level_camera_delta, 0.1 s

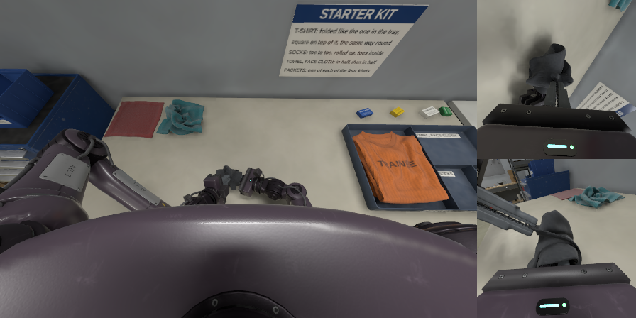R -40 666 251, -89 28 37, 40 6 91, 4. L -47 605 218, 34 62 70, -15 -70 70, 3. Base. Head 0 63. Camera 713, 0 89 45, 100 0 0

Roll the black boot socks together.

R500500500500500500498 L500503498500500499501 B500500500 E500500
